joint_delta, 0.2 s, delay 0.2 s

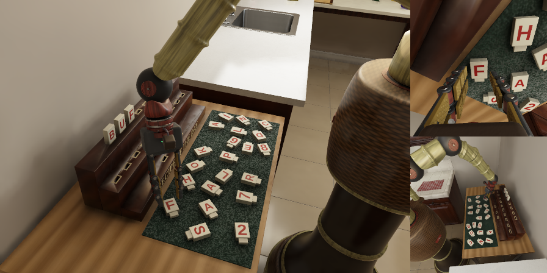R joints -47 69 -5 79 28 44 56, 445 569 55, -28 17 -94, -51 -86 -1, 41. Torso joints 412. Camera 76 970 645, 45 -67 -60, -81 -59 5

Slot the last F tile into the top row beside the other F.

R501504501495504503497500
